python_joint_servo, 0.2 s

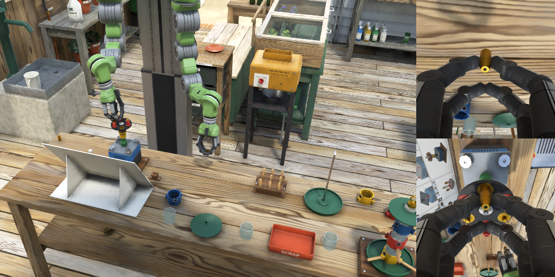R joints -20 -1 76 41 134 145 -34, 516 9 279, 0 20 -98, -100 0 0, 11, tips 18 -13 147, 18 14 147, -18 7 144, -18 -7 144. L joints 35 -9 34 84 144 124 13, 441 414 116, 20 0 -98, 1 100 0, 10, tips 18 12 146, 18 -14 146, -18 -6 143, -18 6 143. Torso joints 796. Base. Camera 1894 823 1270, -78 -22 -58, -28 96 1
right.servo_j([-0.341, -0.009, 1.324, 0.708, 2.341, 2.530, -0.589])
right.gripper.move(0.011)
right.move_thumb(0.018, -0.013, 0.147)
right.move_index(0.018, 0.014, 0.147)
right.move_middle(-0.018, 0.007, 0.144)
right.move_ring(-0.018, -0.007, 0.144)
left.servo_j([0.611, -0.161, 0.593, 1.471, 2.512, 2.157, 0.230])
left.gripper.move(0.010)
left.move_thumb(0.018, 0.012, 0.146)
left.move_index(0.018, -0.014, 0.146)
left.move_middle(-0.018, -0.006, 0.143)
left.move_ring(-0.018, 0.006, 0.143)
torso.move(0.796)
base.move(0.000, 0.000, 0.000)

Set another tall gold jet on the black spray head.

right.servo_j([-0.340, -0.010, 1.323, 0.709, 2.343, 2.529, -0.588])
right.gripper.move(0.013)
right.move_thumb(0.018, -0.015, 0.147)
right.move_index(0.018, 0.016, 0.147)
right.move_middle(-0.018, 0.008, 0.144)
right.move_ring(-0.018, -0.008, 0.144)
left.servo_j([0.604, -0.171, 0.741, 1.465, 2.374, 2.384, 0.068])
left.gripper.move(0.000)
left.move_thumb(0.018, 0.002, 0.142)
left.move_index(0.018, -0.001, 0.141)
left.move_middle(-0.018, -0.002, 0.141)
left.move_ring(-0.018, 0.001, 0.141)
